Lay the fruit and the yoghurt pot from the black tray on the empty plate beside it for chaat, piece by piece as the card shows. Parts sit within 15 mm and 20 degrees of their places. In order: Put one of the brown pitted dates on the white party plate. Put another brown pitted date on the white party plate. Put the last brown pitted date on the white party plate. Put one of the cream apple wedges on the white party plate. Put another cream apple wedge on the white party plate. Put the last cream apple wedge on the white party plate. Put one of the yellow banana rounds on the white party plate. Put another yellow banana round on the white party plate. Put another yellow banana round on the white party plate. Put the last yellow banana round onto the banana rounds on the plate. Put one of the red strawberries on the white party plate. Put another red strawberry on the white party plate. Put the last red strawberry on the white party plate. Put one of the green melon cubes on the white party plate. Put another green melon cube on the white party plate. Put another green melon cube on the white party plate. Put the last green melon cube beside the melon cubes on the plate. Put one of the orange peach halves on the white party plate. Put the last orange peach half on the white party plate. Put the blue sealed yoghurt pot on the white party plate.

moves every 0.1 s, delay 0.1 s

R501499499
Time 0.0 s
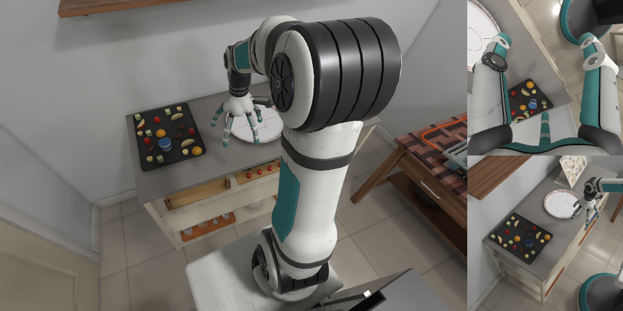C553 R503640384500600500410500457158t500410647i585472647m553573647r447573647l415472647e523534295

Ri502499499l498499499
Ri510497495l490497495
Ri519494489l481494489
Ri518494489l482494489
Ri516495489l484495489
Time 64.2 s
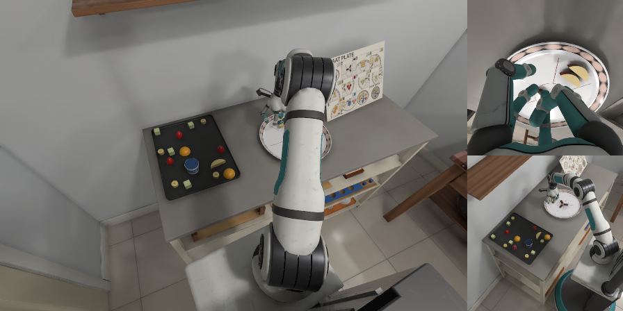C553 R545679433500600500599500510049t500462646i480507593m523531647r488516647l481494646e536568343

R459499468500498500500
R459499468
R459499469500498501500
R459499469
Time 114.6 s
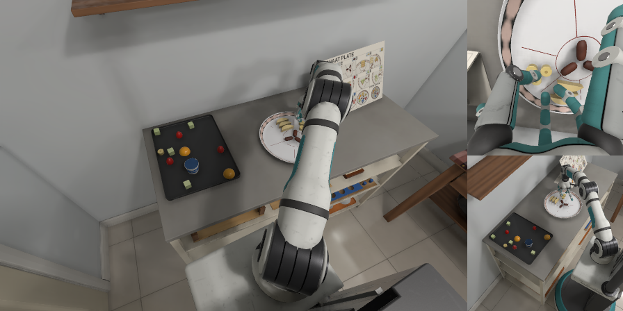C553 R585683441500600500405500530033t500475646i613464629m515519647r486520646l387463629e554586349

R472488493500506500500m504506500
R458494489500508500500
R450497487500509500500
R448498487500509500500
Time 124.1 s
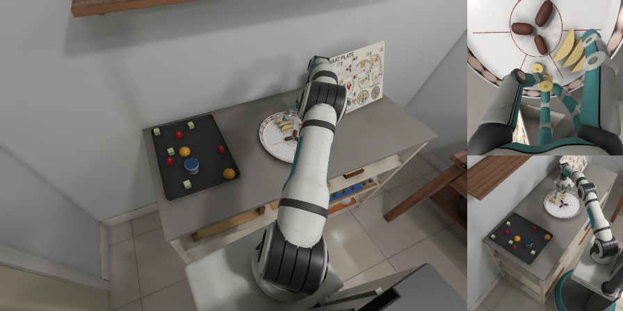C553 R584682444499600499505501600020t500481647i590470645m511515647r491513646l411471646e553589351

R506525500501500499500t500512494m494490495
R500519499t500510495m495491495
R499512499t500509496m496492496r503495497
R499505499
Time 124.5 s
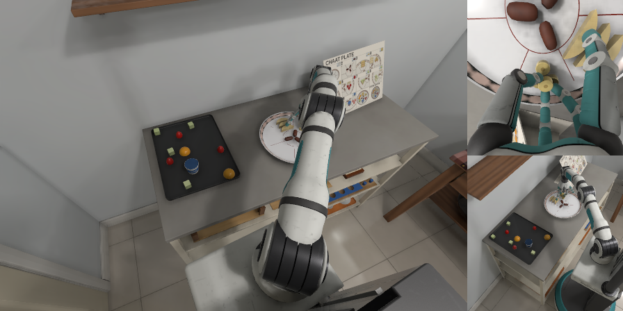C553 R588691445500600500505500600020t500481647i590470645m511515647r491513646l411471646e556598353

hold
hold
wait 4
R498499498
hold
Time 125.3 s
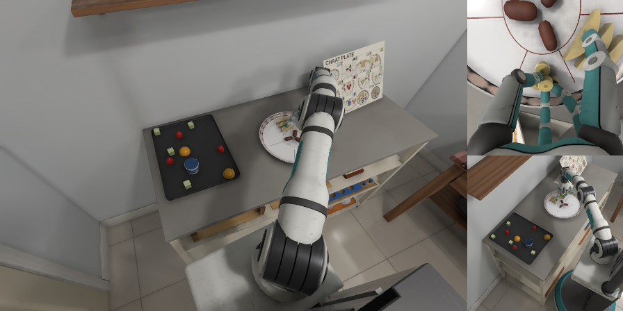C553 R587692445500600500505500600020t500481647i590470645m511515647r491513646l411471646e556599353

hold
hold
Rt500505498m498496498r501497499
Rt500501500m500499500r500499500
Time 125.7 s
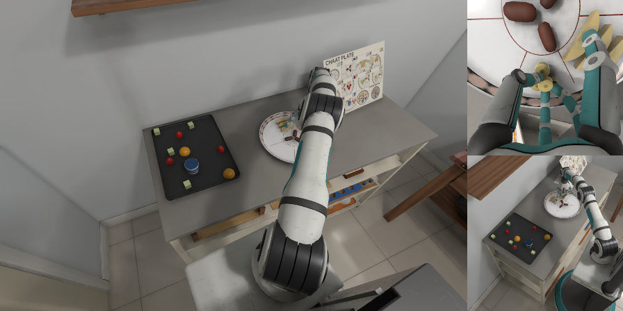C553 R587693445500600500505500600020t500480647i590470645m511515647r491513646l411471646e556599353

R499499498t500499500m500501500r500501500
Rm501501500r500501500
Rt500499499r500501499
Rm501501499r499501499
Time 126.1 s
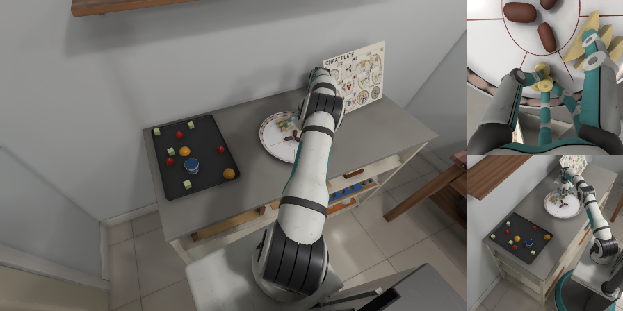C553 R587693445500600500505500600024t500478648i590470645m512516648r490515647l411471646e556598353

R500499499t500495499i501500499m503504499r497504499l498500499
Rt500492499i512496493m505507499r495506500l488496493
Rt500495500i516495490m504505500r495506501l487496492
Rt500499500i517495488m502503500l487496492
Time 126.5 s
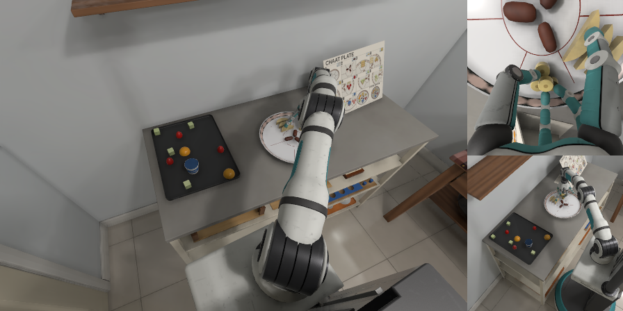C553 R587693445500600500505500600035t500472647i596468642m515521646r487519646l406469643e556599353

Ri511497491l487496491
R499497499t500498500i508498493m501502500r497503500l489497491
R499491499t500494500m503505500r496506500
R500482498t500492500m504506500r495507500l497499497
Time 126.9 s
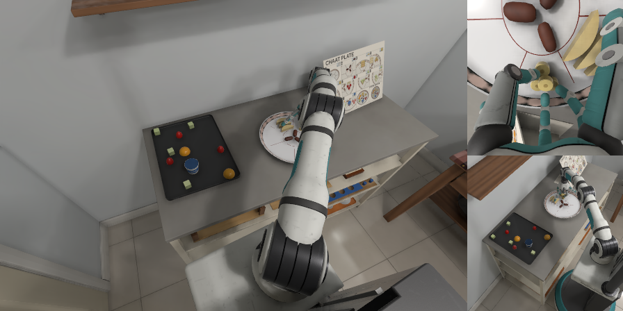C553 R587692445500600500505500600041t500471647i610464631m517523647r483523646l391464632e556598353

R500474498i502499499l496499496
R493471498l496499496
R478476496r499501500
R464484495
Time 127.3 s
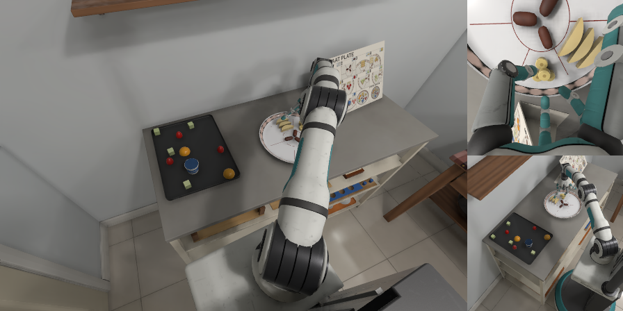C553 R585682445500600500505500600054t500464647i613463629m520528647r479529646l391465633e554592352

R453492494
R448497493
R447498492
R447498492
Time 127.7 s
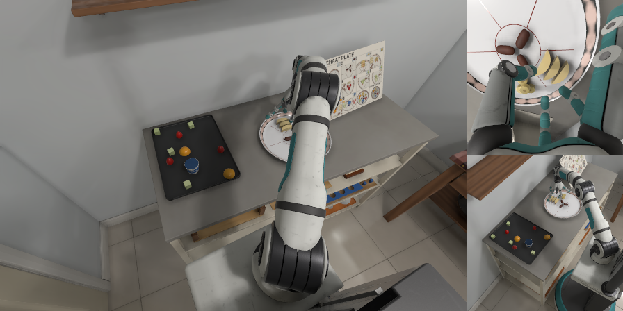C553 R564679442500600500505500600055t500464647i613463629m520528647r479529646l392465633e546581349

R447499493
R448499493500501501500
R448499493
R447499493
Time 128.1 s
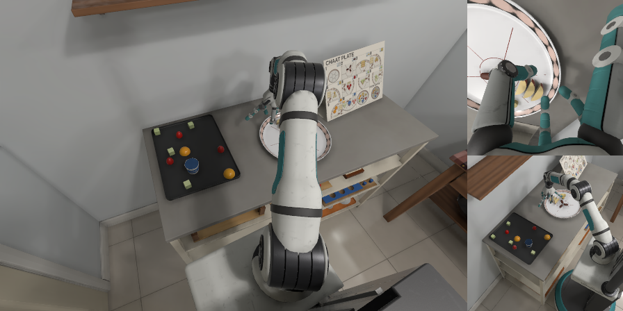C553 R540679440500600500506500600055t500464647i613463629m520528647r479529646l392465633e535574347

R447498493500500500500
R448499492
R448499493
R448499493
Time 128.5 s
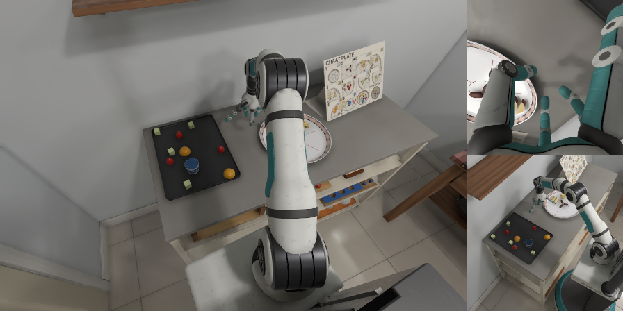C553 R517679437500600500507500600055t500464647i613463629m520528647r479529646l392465633e524571346

R448498493
R448499493500501501500
R448499493
R448499493
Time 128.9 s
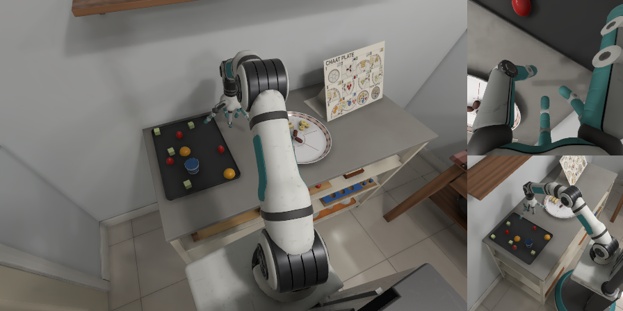C553 R493679434500600500507500600055t500464647i613463629m520528647r479529646l392465633e514571344

R448499493500500500500
R448499493
R448499493
R449499493
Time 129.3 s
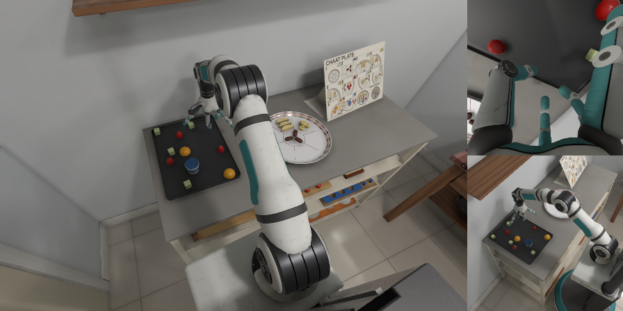C553 R470679431501600500508500600055t500464647i613463629m520528647r479529646l392465633e503574344

R449499494
R450500494
R454500494
R460502494500501501500
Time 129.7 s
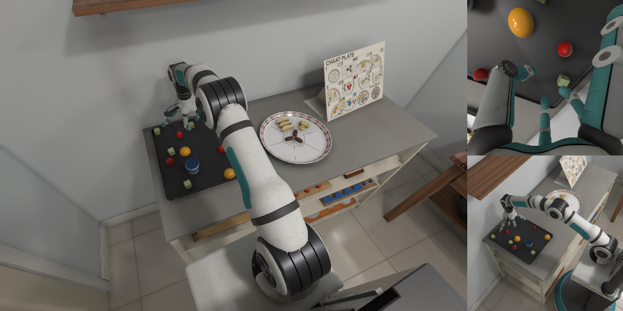C553 R447679429501600500507500600055t500464647i613463629m520528647r479529646l392465633e493582343

R469505496
R479508497
R490509498
R497507499
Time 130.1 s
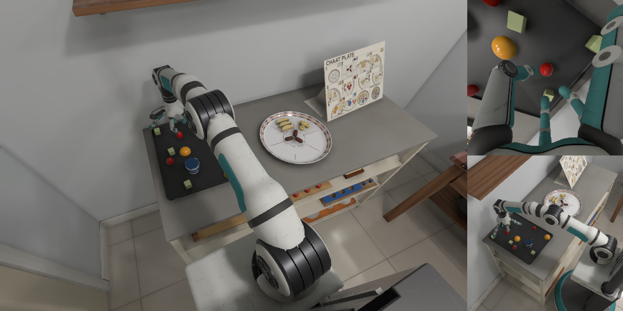C553 R434682427500600499508500600055t500464647i613463629m520528647r479529646l392465633e486591343

R500503500
hold
hold
hold
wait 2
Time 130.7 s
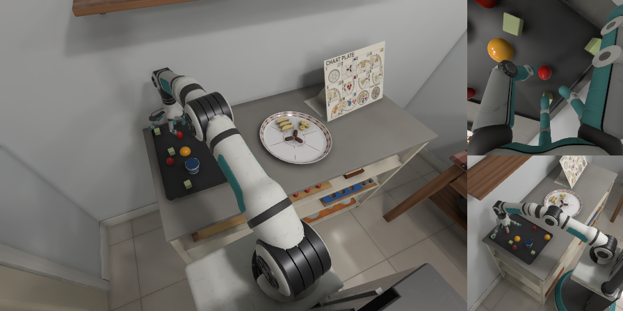C553 R433684427500600500508500600055t500464647i613463629m520528647r479529646l392465633e485592344

hold
R503499499
hold
R503499500
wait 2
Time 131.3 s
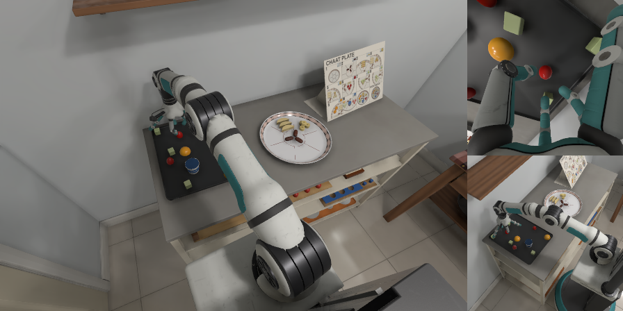C553 R434684427500600500508500600055t500464647i613463629m520528647r479529646l392465633e485592344

R501506499t500501500m500499500
R501514499t500505500m498497500r502497500
R501521500m497496500r503496500
R501523500t500505500m497496500
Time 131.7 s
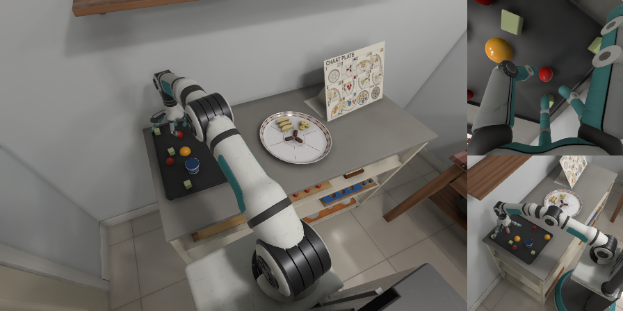C553 R434687427500600500508500600053t500466647i613463629m520527647r479528646l392465633e485594344

R501520499t500505500m497496500r503496500
R501512499t500505500m497496500r503496500
Rt500505500m497496500r503496500
R501500500t500505500m497496500r503496500
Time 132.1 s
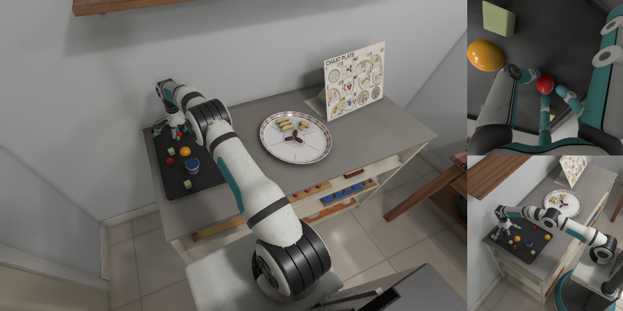C553 R434696427500600500508500600040t500473647i613463629m517523647r483524647l392465633e484599345

Rt500505500m497496500r503496500
Rt500505500m497496500r503496500
Rt500505500m497496500r503496500
Rt500500499m500500499r503496500
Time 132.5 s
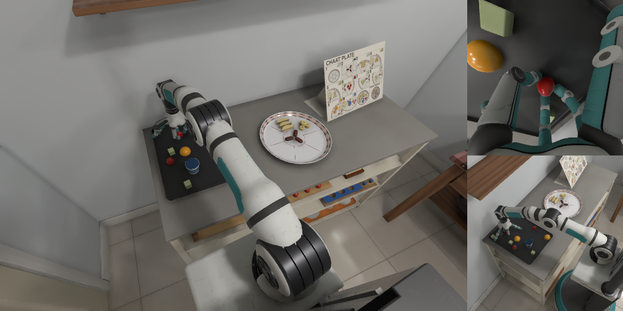C553 R434696428500600500508500600031t500478647i613463629m514519647r486520647l392465633e484599345

Rt500504498m498497498r501498499
Rt500508496i498501501m496494497r503496497l497499498
Rt500510495i495502505m495493496r504495496l501500501
Rt500509496i494502505l505501504
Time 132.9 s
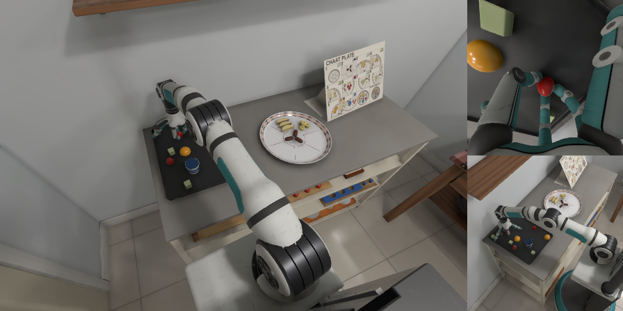C553 R434696428500600500508500600028t500479647i612464630m513518647r487518647l391465633e484599345

R502497499i494502505l507502505
R502492499i492502506l507502505
R501485499i496501503l506502504
R501477499i499500501l506502504
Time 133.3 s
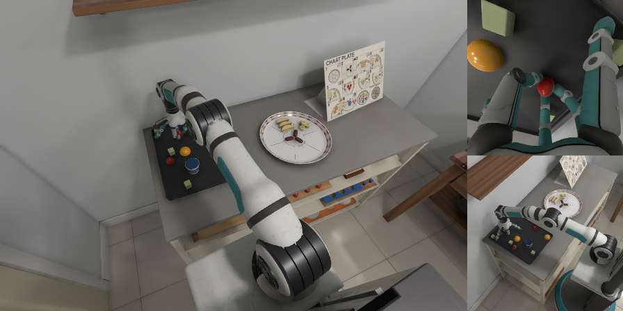C553 R434695428500600500508500600026t500480646i601467639m513518646r488517646l397467638e484598345

R504470499l506502504
R515468498i501500499l506502504
R528472497
R541482497
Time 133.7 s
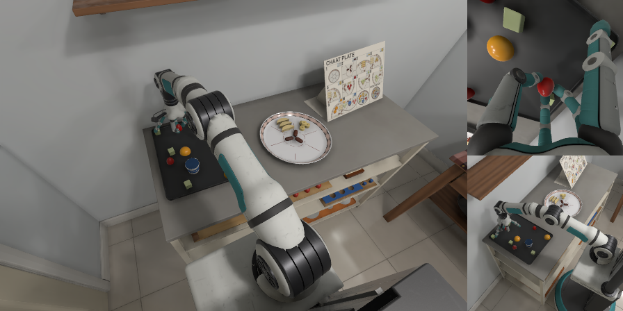C553 R435685427500600500508500600026t500480646i600467640m513518646r488517646l403468642e487589343

R550491496500499500500i497501502m496494497
R553496496
R554498496i496501502m495493497r504494497
R554499495i498501501m496494497r503495497
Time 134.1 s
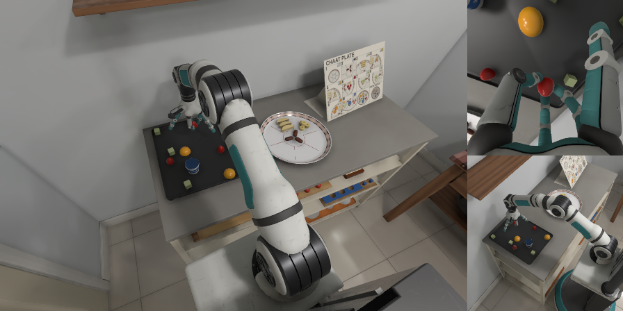C553 R456679426499600500508500600026t500480646i597468641m513518646r488517646l406470644e496575341

R554499495
R554499496i497501501
R553499496
R553499496
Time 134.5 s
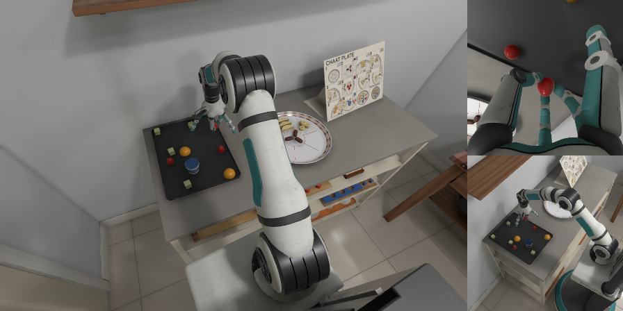C553 R480679424499600500508500600026t500480646i594469643m513518647r488517646l406470644e507566339

R553499495500499499500i496501502
R554499495
R554499496
R553499496
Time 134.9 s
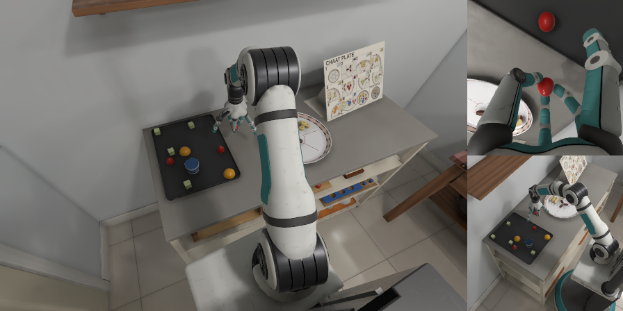C553 R504679423500600500507500600026t500480646i590471645m513518647r488517646l406470644e518561337

R553499495
R553499496
R553499496
R553499495
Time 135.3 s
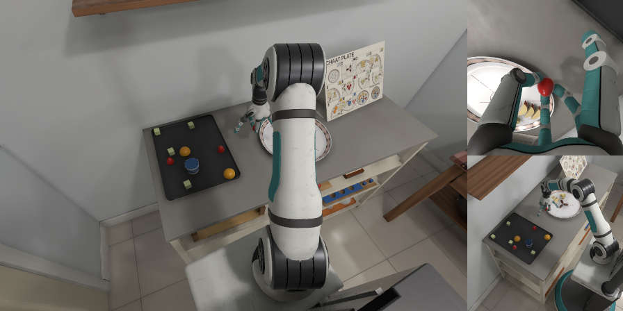C553 R524679421500600500507500600026t500480646i589471645m513518647r488517646l406470644e528559336

R553499495500499500500
R552499495
R552499495
R553499496
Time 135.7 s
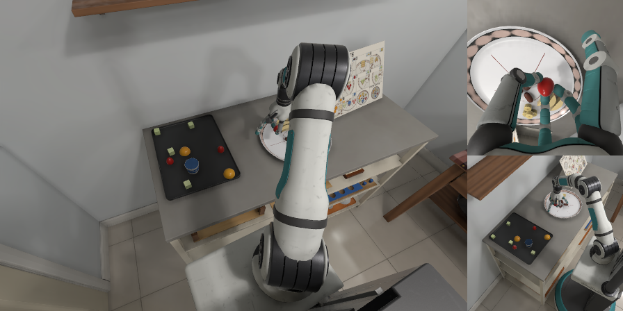C553 R551679419499600500506500600026t500480646i589471645m513518647r488517646l406470644e538559336

R553499496500500499500
R553499496
R552500495
R552503495
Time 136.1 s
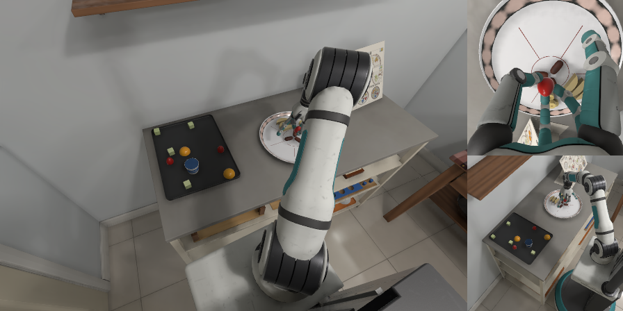C553 R575679418500600500506500600026t500480646i589471645m513518647r488517646l406470644e549562336

R550507495
R540517496500499499500
R527525497
R513528498m495493496r504495497
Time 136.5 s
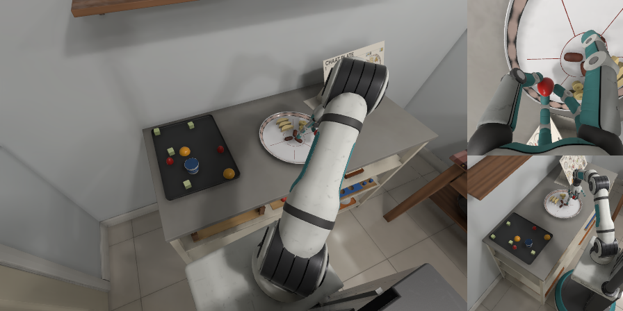C553 R594682417500600500505500600026t500480646i589471645m513518647r488517646l406470644e559568337

R504525498m495493497r504496498
R500518499
R499511499
R499505499r503495497
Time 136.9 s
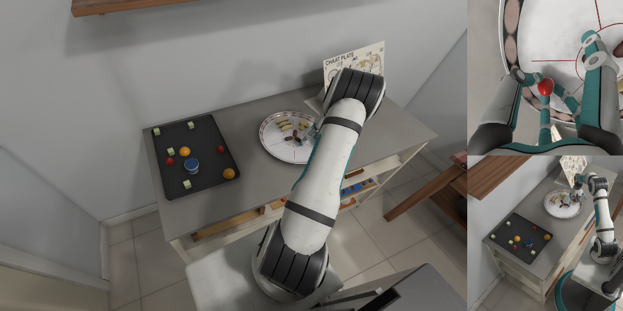C553 R600694416500600500505500600026t500480646i589471645m513518647r488518646l406470644e562575340

hold
hold
hold
hold
